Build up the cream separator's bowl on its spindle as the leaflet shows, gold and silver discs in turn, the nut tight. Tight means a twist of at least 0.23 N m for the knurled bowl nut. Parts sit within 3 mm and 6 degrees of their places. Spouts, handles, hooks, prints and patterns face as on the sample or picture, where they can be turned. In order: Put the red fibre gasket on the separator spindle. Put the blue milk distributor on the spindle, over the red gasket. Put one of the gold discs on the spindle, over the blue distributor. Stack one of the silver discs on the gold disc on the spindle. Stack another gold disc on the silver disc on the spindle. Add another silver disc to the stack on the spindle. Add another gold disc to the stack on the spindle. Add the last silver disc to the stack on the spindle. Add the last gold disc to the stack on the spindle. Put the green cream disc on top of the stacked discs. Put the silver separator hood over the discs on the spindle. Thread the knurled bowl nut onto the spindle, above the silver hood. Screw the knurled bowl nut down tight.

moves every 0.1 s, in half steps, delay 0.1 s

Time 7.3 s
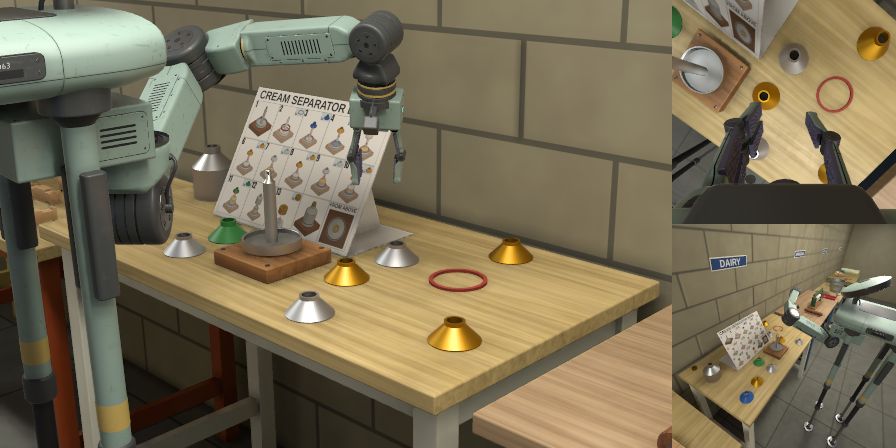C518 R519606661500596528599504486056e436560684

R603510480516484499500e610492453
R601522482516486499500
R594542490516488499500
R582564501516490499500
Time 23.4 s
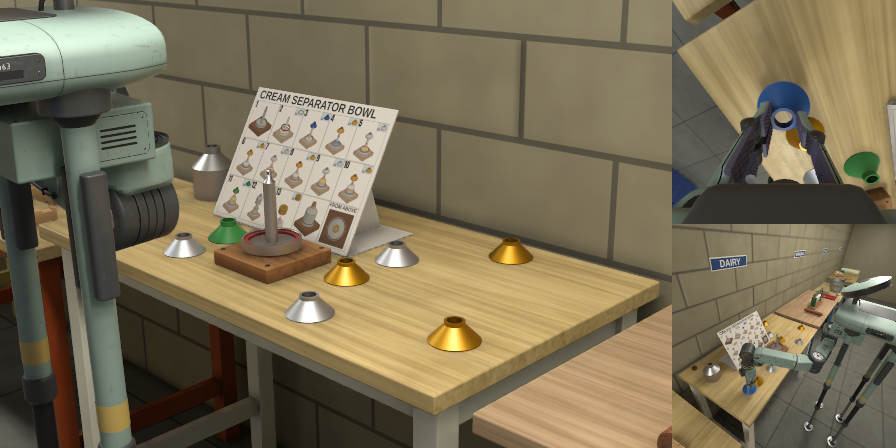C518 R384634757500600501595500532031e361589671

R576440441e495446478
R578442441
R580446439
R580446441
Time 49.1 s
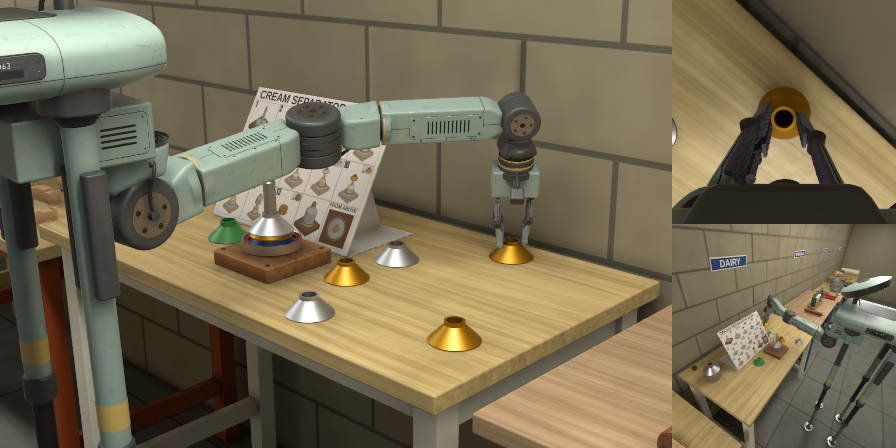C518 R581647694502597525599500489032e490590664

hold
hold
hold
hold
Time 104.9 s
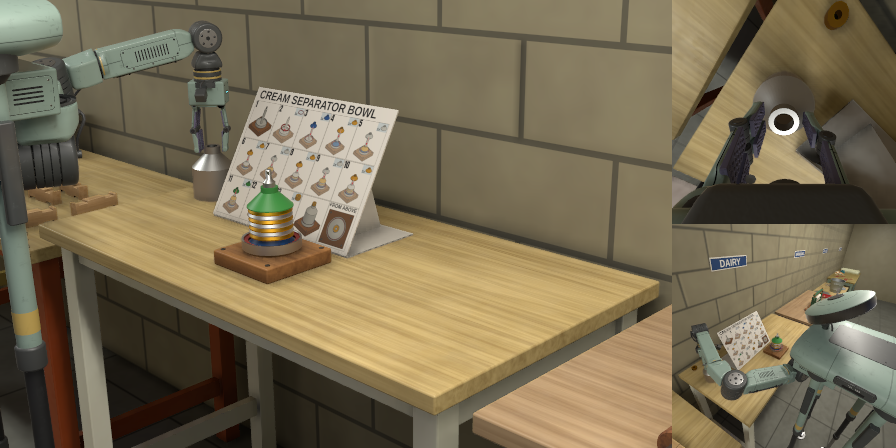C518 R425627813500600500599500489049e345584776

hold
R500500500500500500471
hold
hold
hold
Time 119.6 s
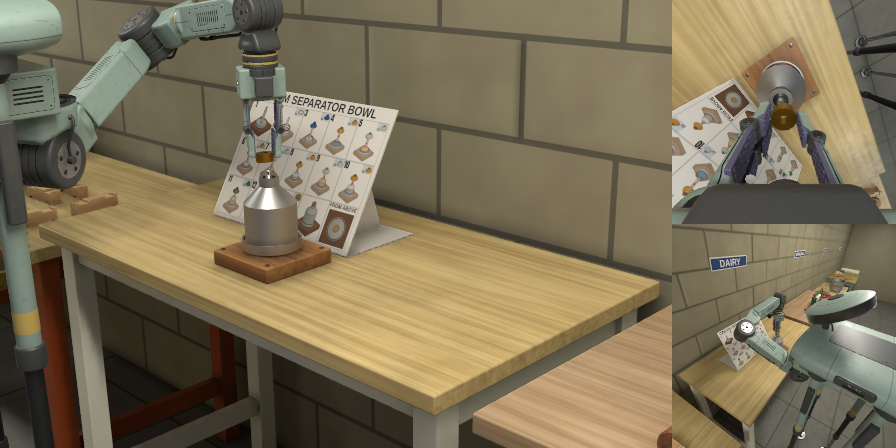C518 R466602694500600500403500477032e406559759

R500500500
hold
hold
R502500500506500506500
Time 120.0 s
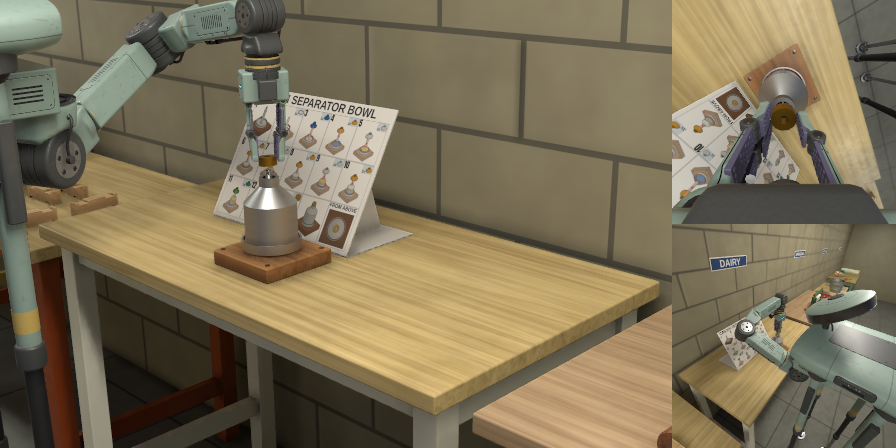C518 R467603693500600500403500475032e408560758

R502498498510500510500
R502498496510500508500
hold
R500500502
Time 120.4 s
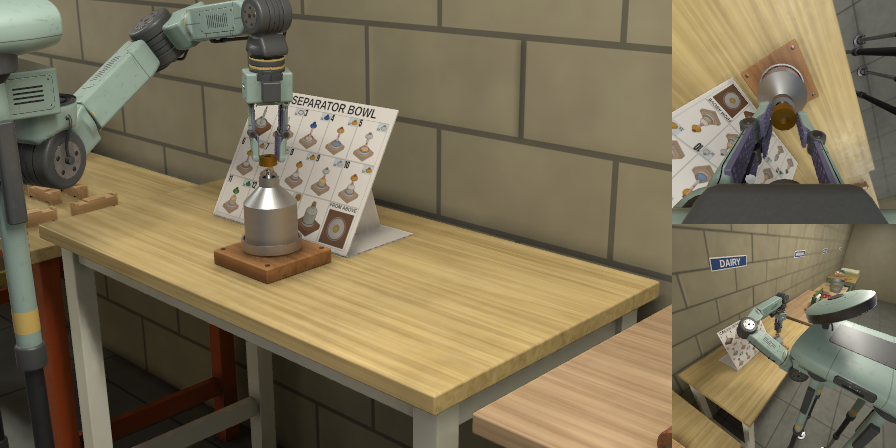C518 R468603692495600506403497475032e411558755

hold
R500500500
hold
R500502500
R500508504
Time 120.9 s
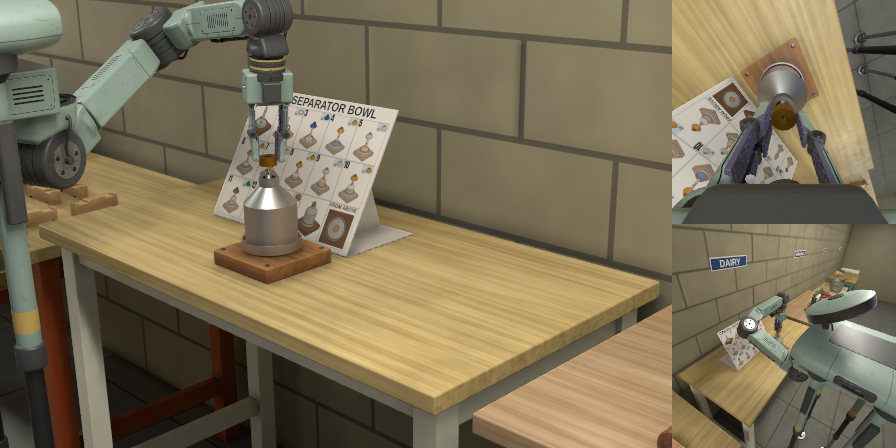C518 R468603693495600506403497475032e411558755

R500512504
R500512502
R500510500
R500508500
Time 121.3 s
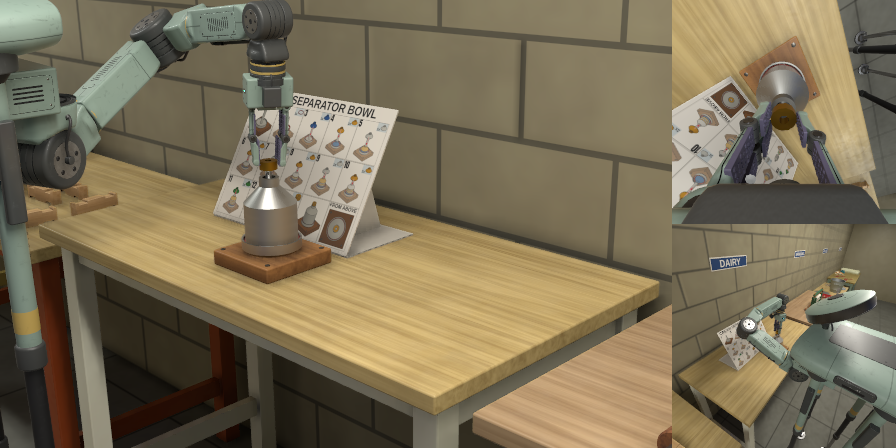C518 R468605693495600506403497475032e411559755

R500510500
R500510500
R500508502
hold
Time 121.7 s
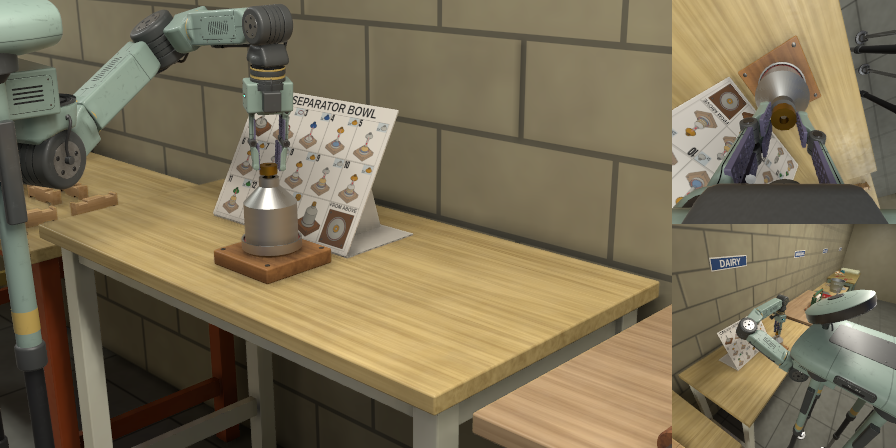C518 R468607693495600506403497475032e411559756

hold
R500502502500546500500
R500502502500590500500
R500502502500612500500e521552515
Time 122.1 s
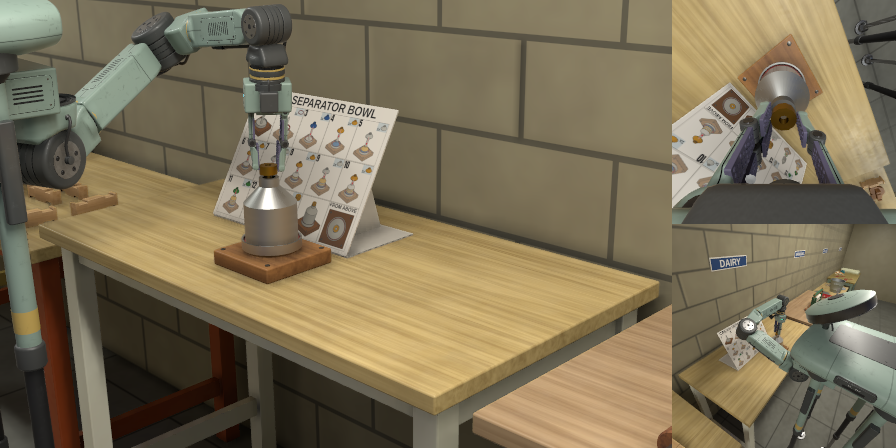C518 R467607693497600507400497496032e411561756

R500502502500610500500
R500502502498610500500e507536514
R500502502498612500500e497522514
R500502502500612500500e489510512
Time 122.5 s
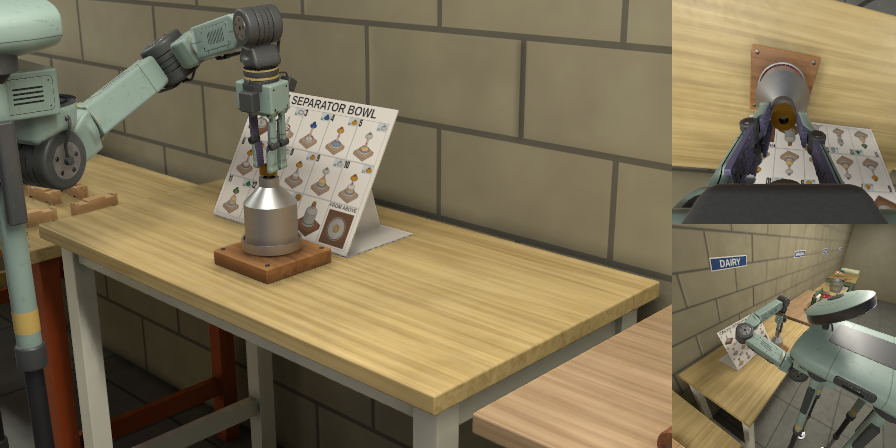C518 R467607693502600507426497567032e415569759

R500502502500614500500e489514514
R502502504500614500500e487512515
R502502504500612500500e491516514
R502502504500610500500e491512512
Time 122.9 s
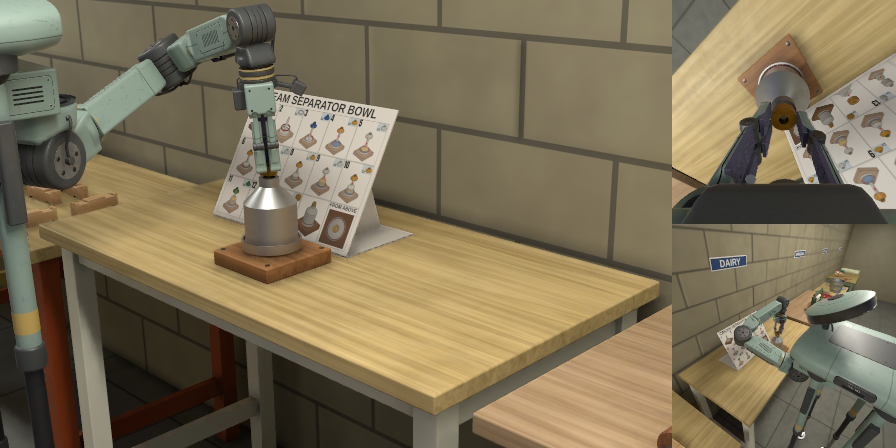C518 R467607693507600503498497600032e413572761

R502502502500610500500e492514510
R502502502500610500500e490506508
R502502502500610500500e494508506
R502502502500608500500e496504504
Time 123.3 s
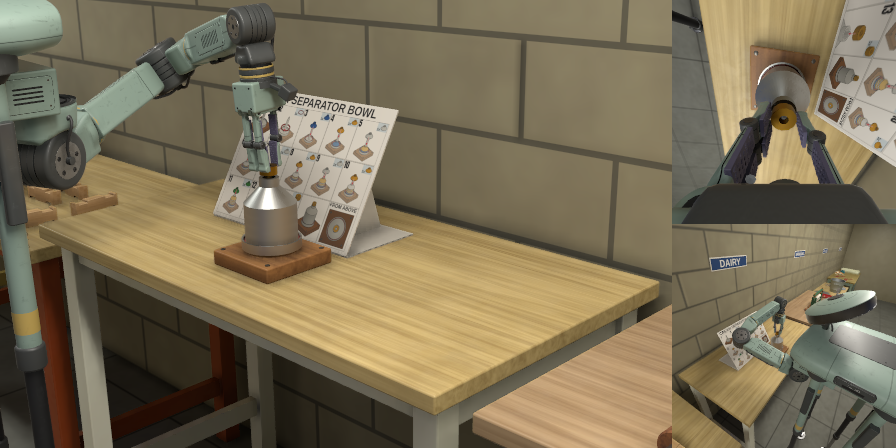C518 R467607693507600497570497572032e411574763

R504502502500612500500e498502502
R504502502500610500500e502502500
R504502502500612500500e504500498
R504502500500610500500e508500496
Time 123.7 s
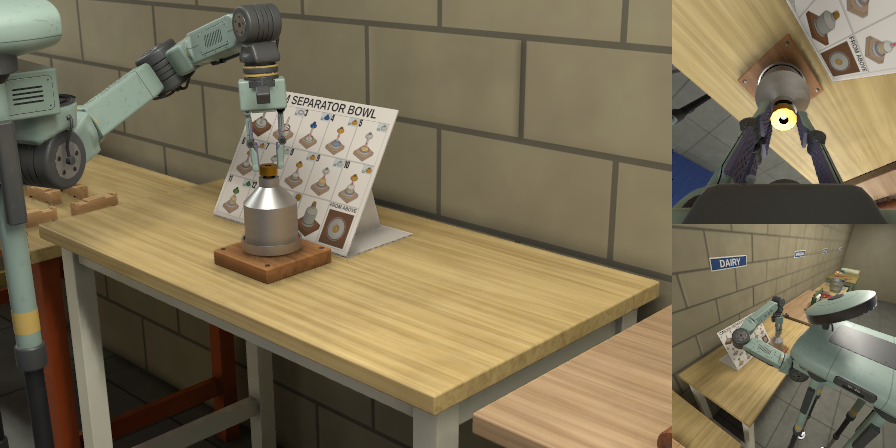C518 R467607694503600493600497500032e411575764

R504500500500610500500e510498494
R502500500500610500500e510494492
R502500500500612500500e512494490
R502500500500612500500e511490488
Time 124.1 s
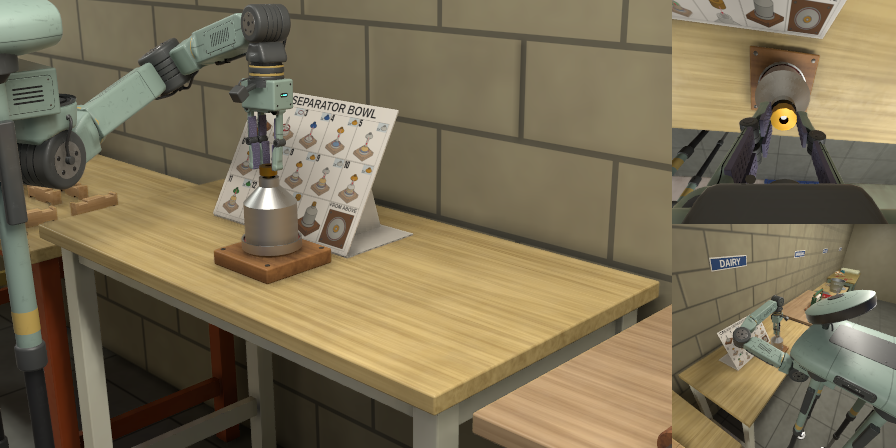C518 R468607694497600493570497429032e412574763

R502500500500612500500e513494487
R502500500500610500500e511490488
R502500500500610500500e514496489
R502500500500610500500e512494490
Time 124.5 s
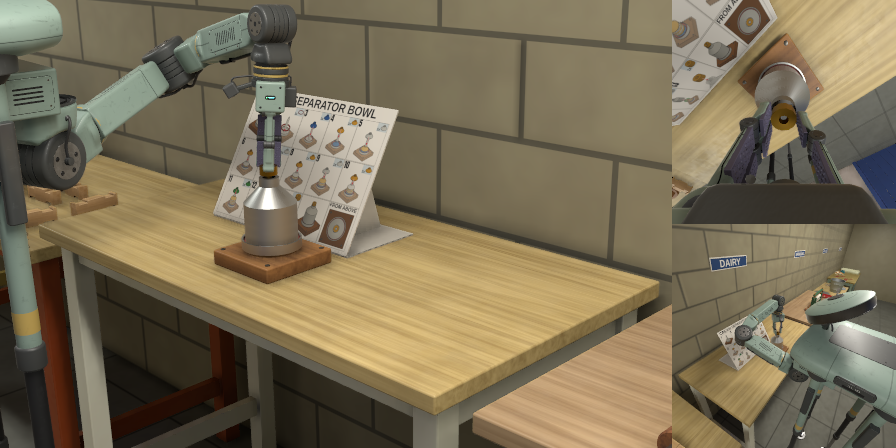C518 R468607693493600497497497400032e415573760

R502500500500604500510
R500500500500566500509
R502500500500528500500
R500500500
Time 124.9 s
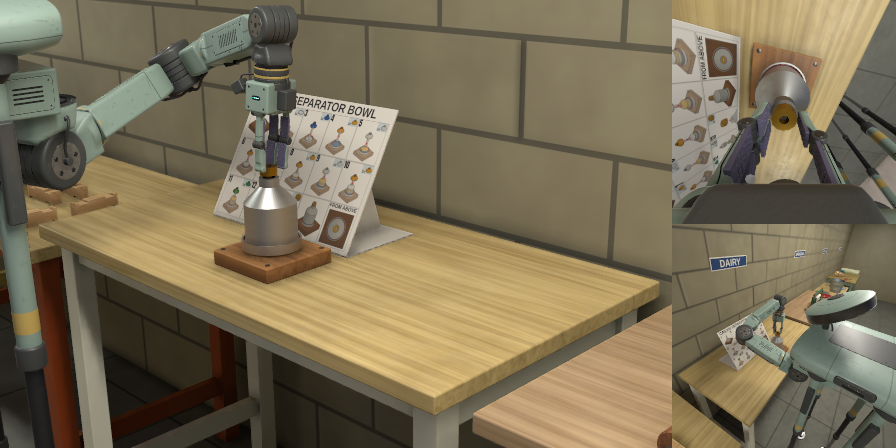C518 R468607693492600501442497418039e418574759

R500500500500498498500e494494502
R498500500498486492500e480492511
R498500502497476486500
R498500502498482488500
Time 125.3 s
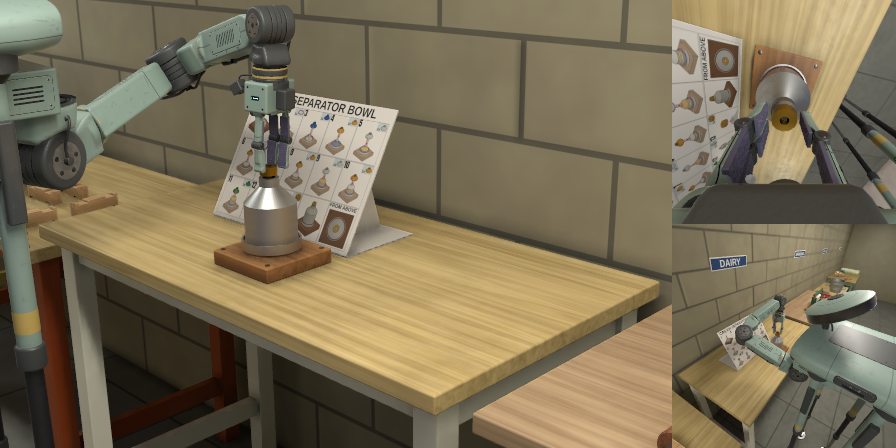C518 R468607693496600500446498416041e417573759

hold
hold
R500500500500500500500
R498500500500492500500
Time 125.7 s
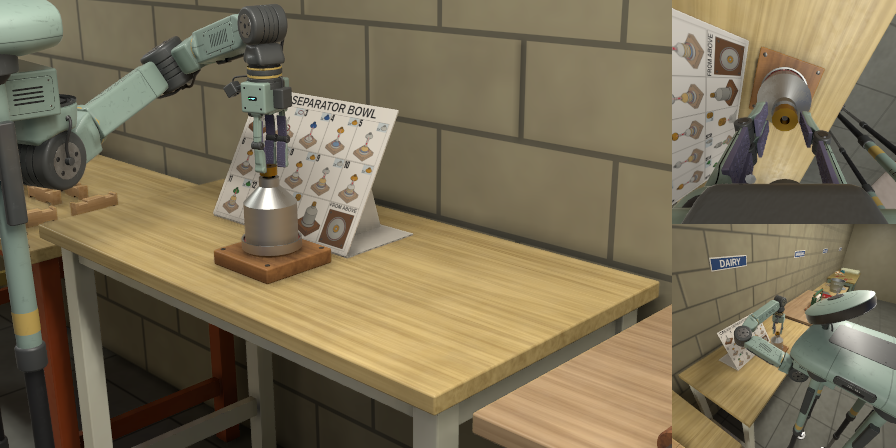C518 R468608693500600500451499413041e414573761

R500500500500456500500
R500500500500416500500
R500500500500396500500
R500500500500392500500
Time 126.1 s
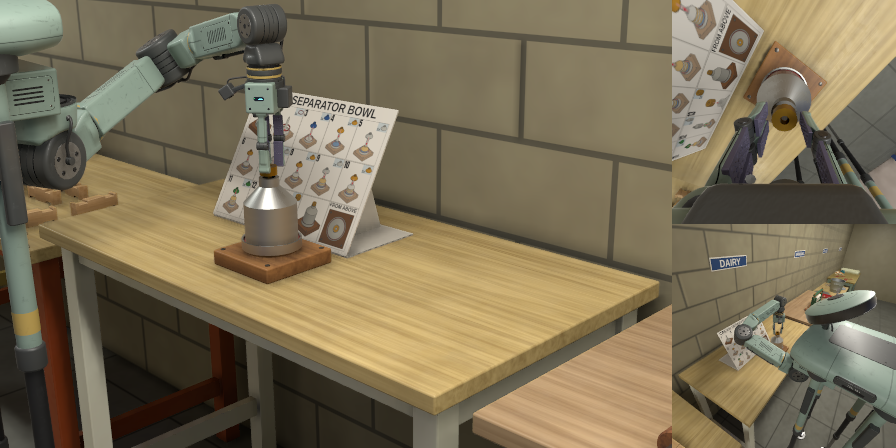C518 R468608693500600500489500401041e412570761

R500498500500392500500e488476495
R500498500500390500500e498496500
R500500500500390500500e500498500
R500500500500390500500e502502500
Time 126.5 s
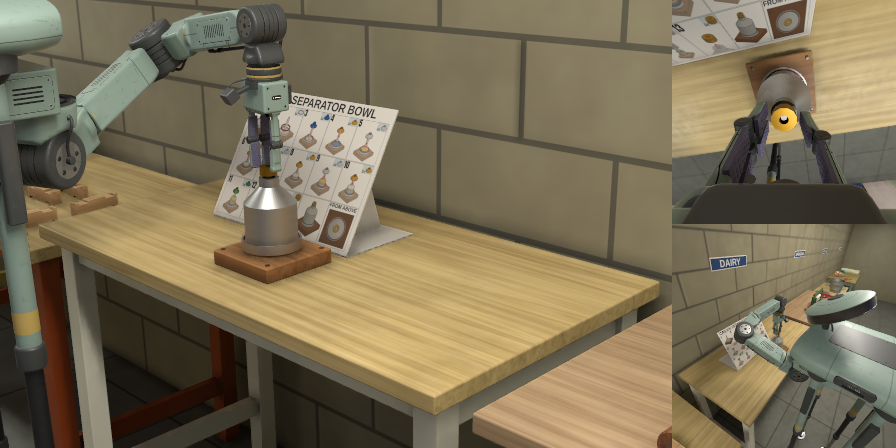C518 R468607693500600500563500422041e409564760

R500500500500390500500e500500500
R500500500498390500500e500502500
R500500500500390500500e500502502
R500500500500390500500e498498500
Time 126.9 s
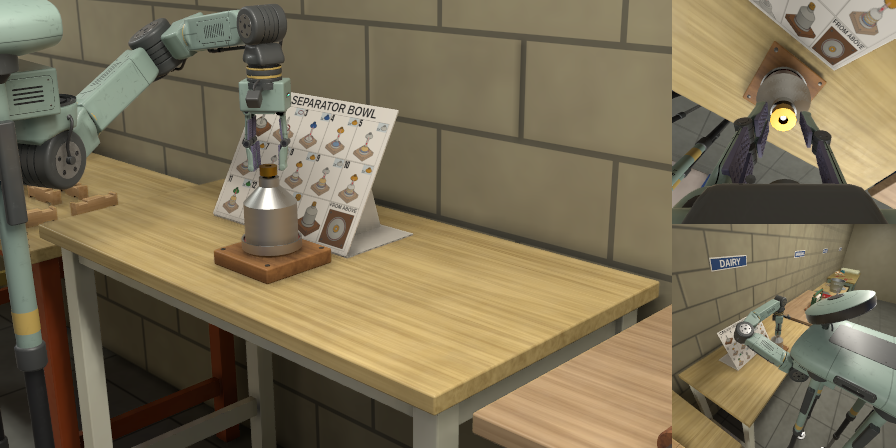C518 R468607693500600500599500489041e409564760

R500500500500390500500e502502500
R500500502500390500500e498500500
R500500500500390500500e500500500
R500500500500390500500e502502500
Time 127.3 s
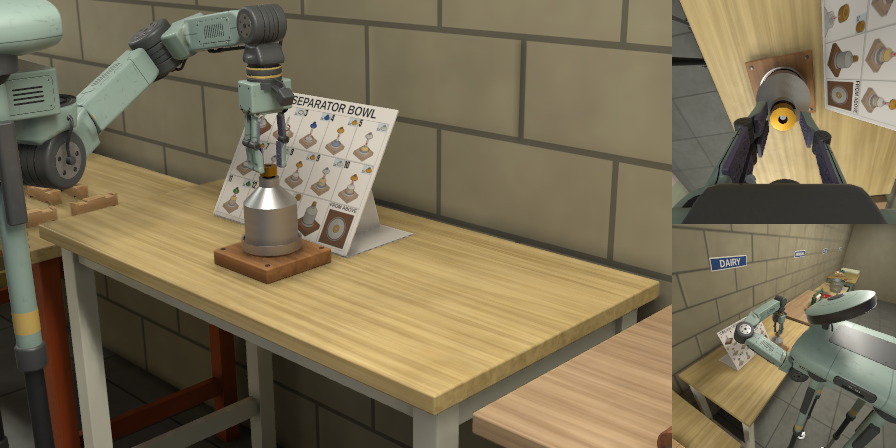C518 R468607694500600500578500563041e409564760

R500500500500388500500e500498500
R500500500500392500500e502504502
R500500500500392500500e500500500
R500500500500390500500e500500500
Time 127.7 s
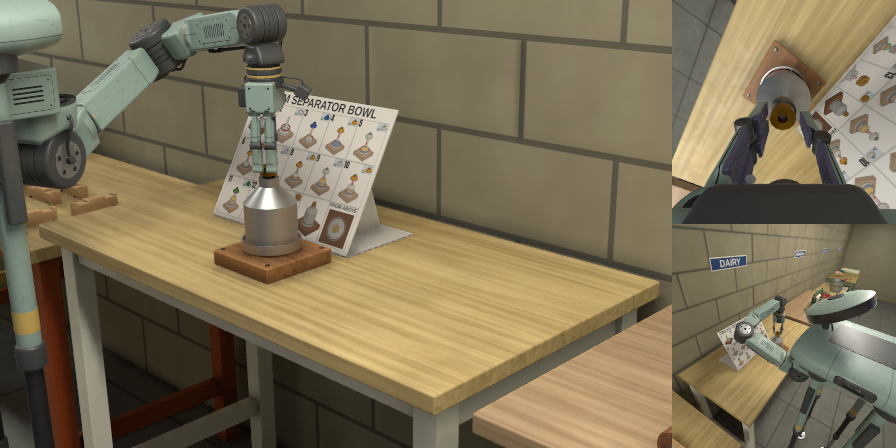C518 R468607693500600500510500600041e409564760

R500500500500390500500e500502500
R500500500500390500500e498498500
R500500500500392500500e502502500
R500500500500390500500e498498500
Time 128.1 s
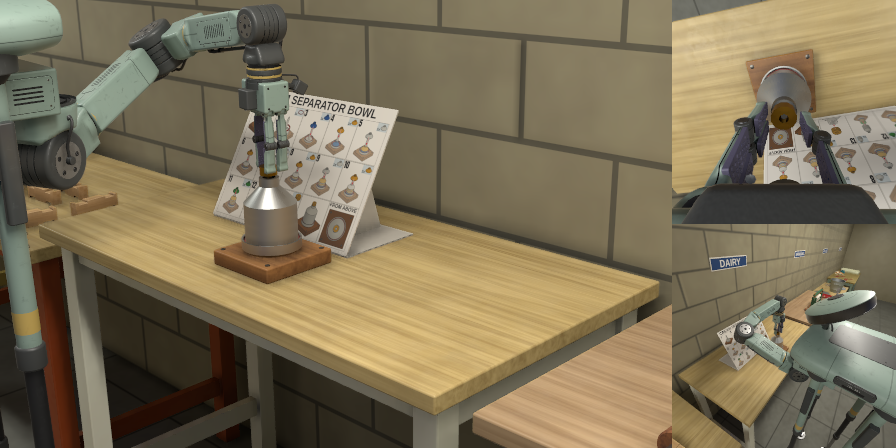C518 R468607694500600500437500577041e409564760

R500500498500390500500e502502500
R500500500500398500500
R500500500500434500500
R498500500500472500500
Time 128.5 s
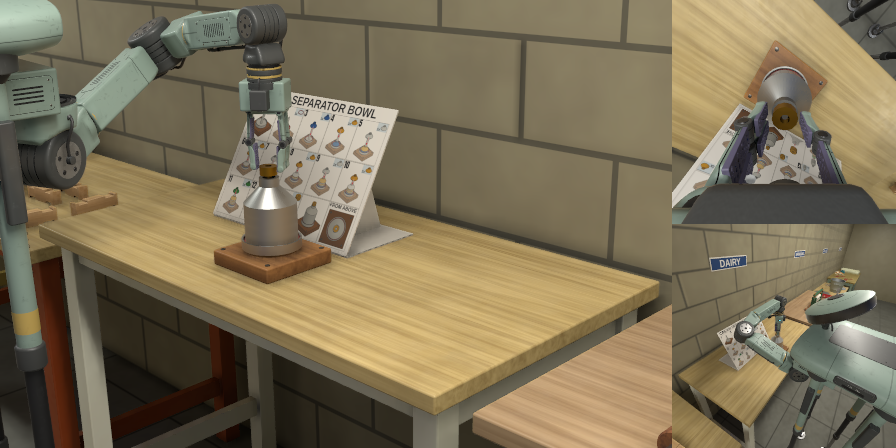C518 R468607693500600500401500514041e408563760

R500500500
R500500500498500500479
hold
hold
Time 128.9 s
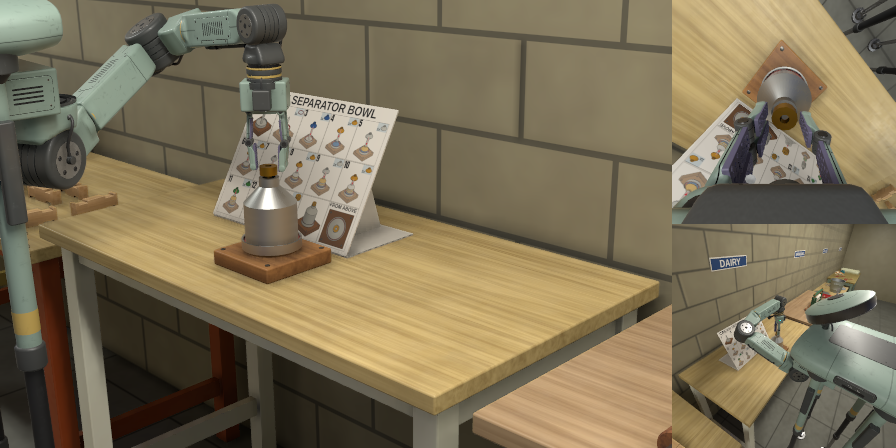C518 R468607693500600499400500509039e407561759

hold
hold
hold
hold
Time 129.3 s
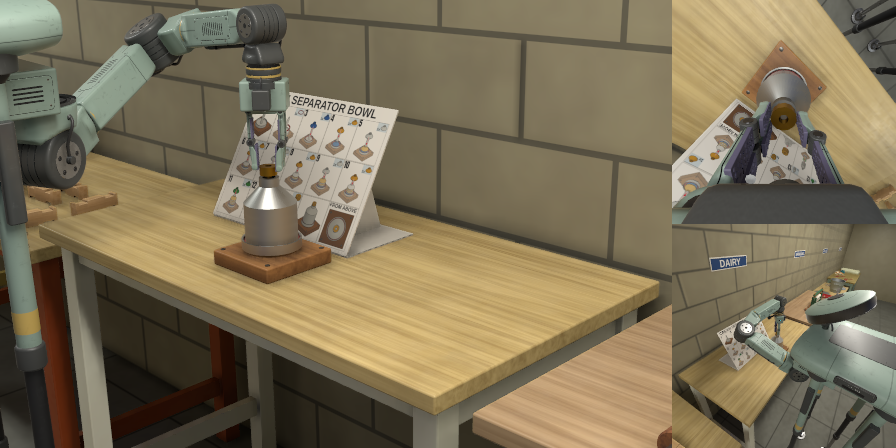C518 R467607693500600499400500509032e407561759

hold
R502500500500508500500
R502500500500546500500e516526505
R502500500500588500500
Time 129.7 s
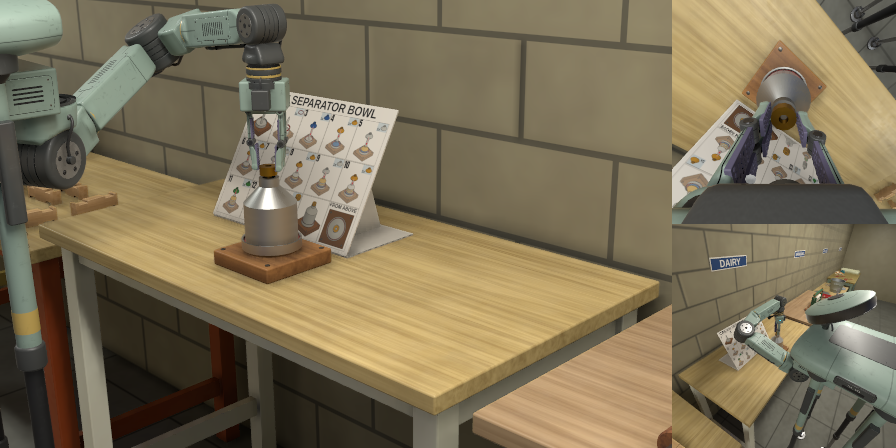C518 R467607693500600499401500514032e407562759

R502500500500610500500
R502500500500616498500
R502500500500618498500e516530503
R502500500500616498500e508516502
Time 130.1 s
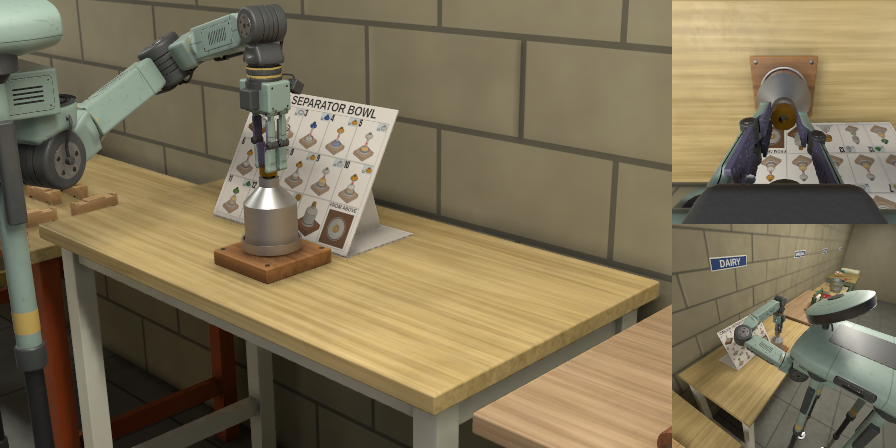C518 R467607693500600500440500580032e413571761

R502500500500614498500e500502500
R502500500500616498500e496496500
R502500500500616498500e498500502
R502500502500616498500e500502502
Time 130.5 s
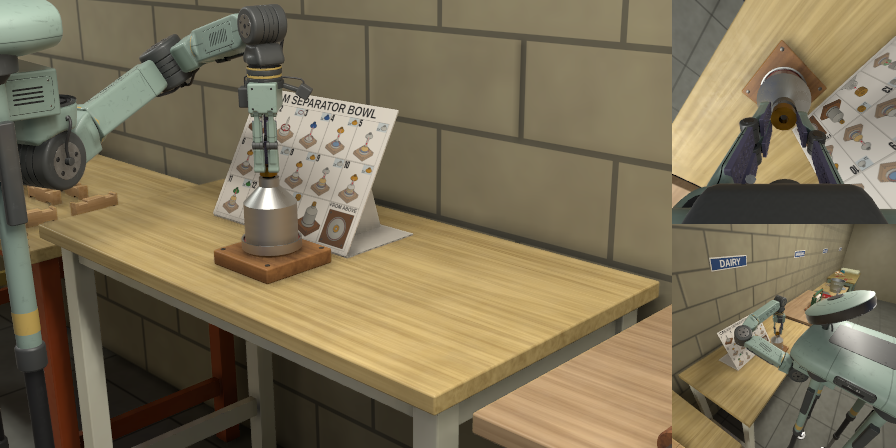C518 R468607693500600500518500598032e413572761

R500500502498614500500e502508502
R500500502498616500500e496498502
R500500502498616498500e496500502
R502500502498614500500e498500502
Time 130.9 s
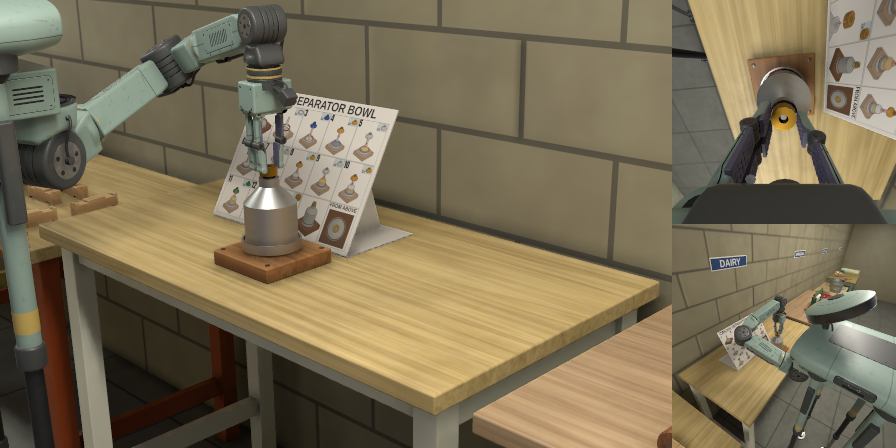C518 R468608693500600500585500553032e414572761

R502500502500616500500e498498500
R502500502500614500500e500504502
R502500502500616500500e500504502
R502500502500614500500e502506502
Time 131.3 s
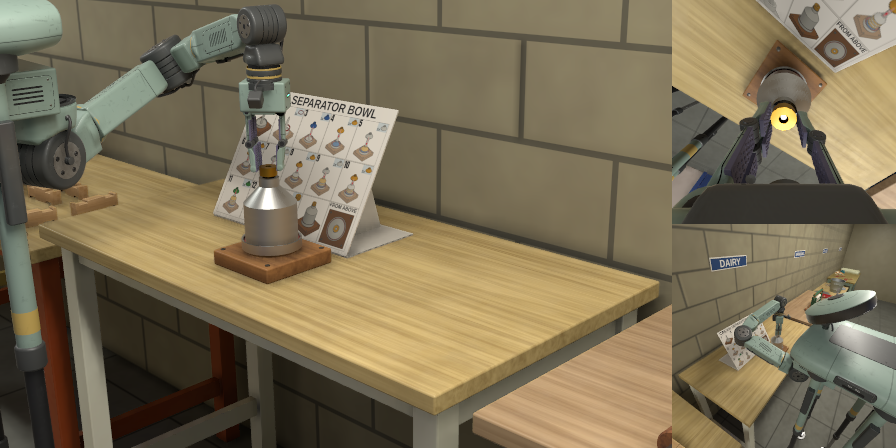C518 R467608693500600500597500474032e414572761

R502500502500614500500e496496500
R502500502500614500500e498498500
R502500502500616500500e498498500
R502500502500616500500e496496502
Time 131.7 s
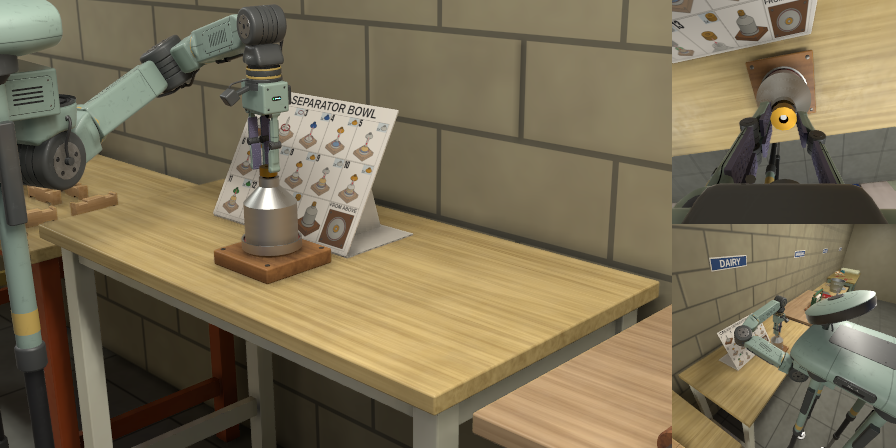C518 R467608693500600500547500412032e414572761

R502500502500616500500e500502502
R502500502500616500500e506514502
R502500502500614500500e504510502
R502500502500608500510
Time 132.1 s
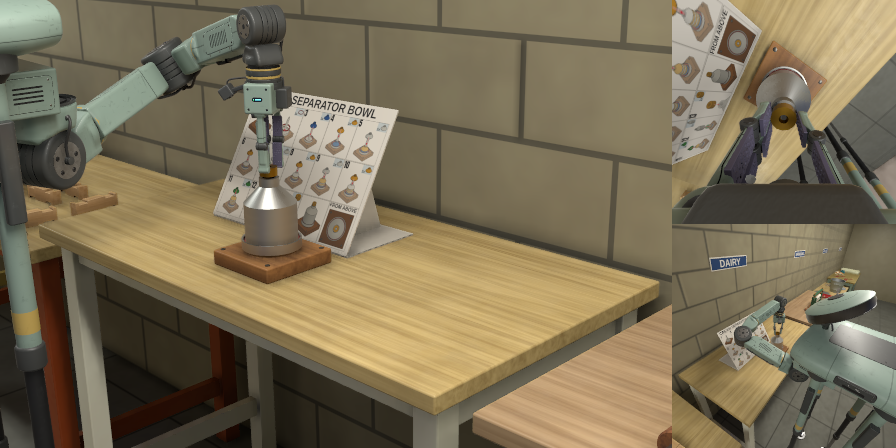C518 R467608693500600500466500406032e414574761

R502500502500568500509e506514502
R500502500500526500500
R500500500
hold
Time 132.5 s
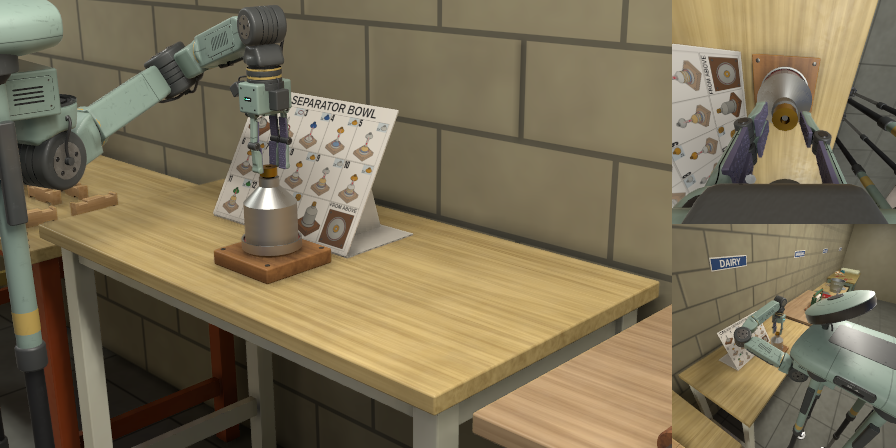C518 R468608693500600500431500427041e415576761

hold
hold
R500500500500454500500
R500500500500408500500
R500500500500388500500
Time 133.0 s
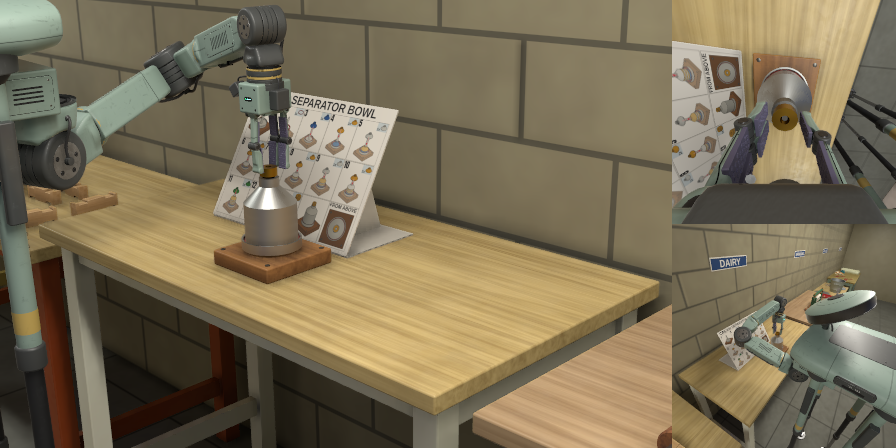C518 R468608693500600500440500420041e415575761

R500500500498388500500e470448495
R500500500498386500500e474454493
R498498500500386500500e486478497
R500498500500386500500e498496498
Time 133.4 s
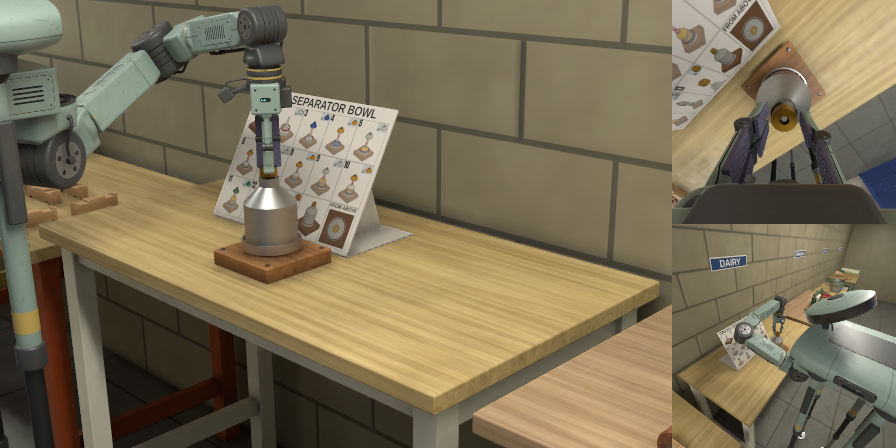C518 R468608693500600500517500401041e409565760

R500500500500386500500e502502500
R500500500500384500500e502506502
R500500500500384500500e504506502
R500500500500386500500e498498500
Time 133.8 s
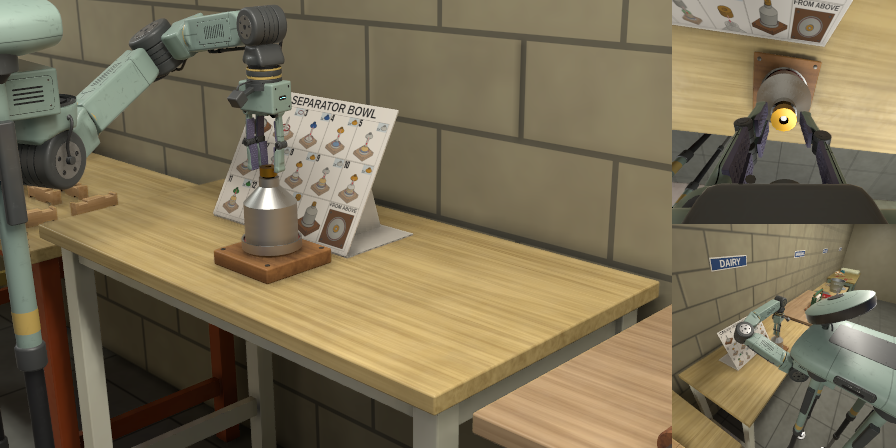C518 R468608693500600500584500446041e409564760

R500500500500386500500e500500500
R500500500500386500500e498498500
R502500500498386500500e500500500
R500500502500386500500e498502502
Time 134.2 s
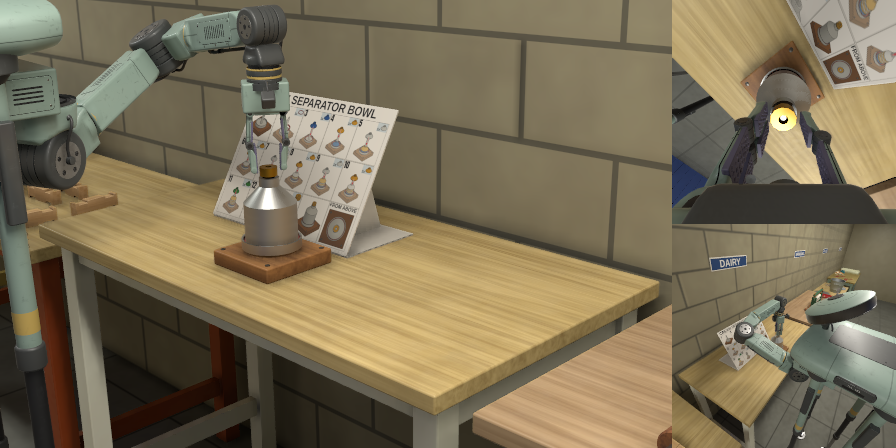C518 R468608693500600500597500524041e409564760

R500500502500388500500e496496500
R500500500500384500500e500500500
R500500500500384500500e498496500
R500500498500384500500e500500500
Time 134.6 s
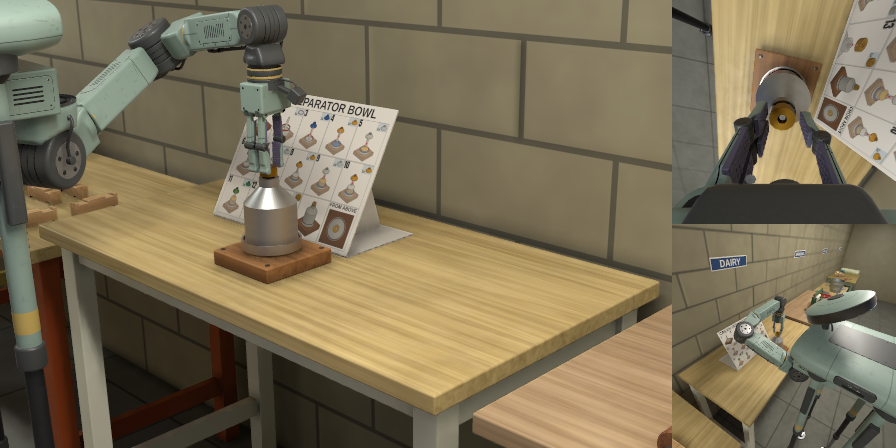C518 R468608694500600500549500587041e409564760

R498500500500386500500e502506502
R498500500500384500500e502504500
R500500500500384500500e500500500
R500500500500386500500e502500500
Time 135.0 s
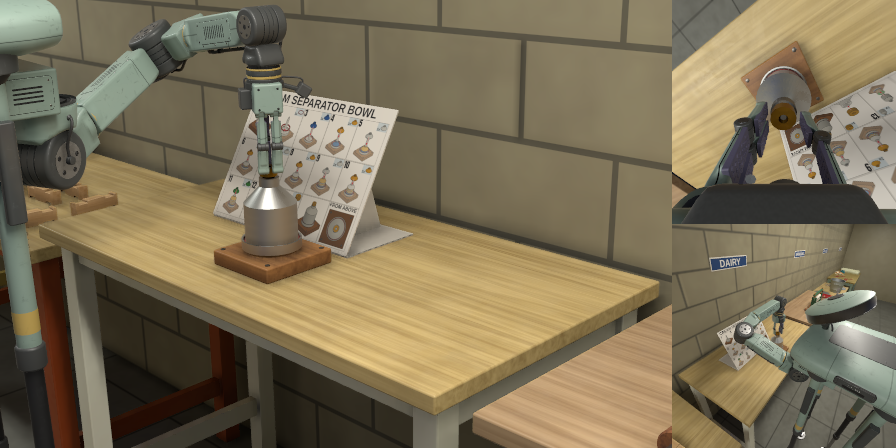C518 R468608694500600500468500595041e409564760

R500500500500384500500e498494498
R500500500500388500500e500500500
R500500500500392500500e496494498
R500500500498430500500
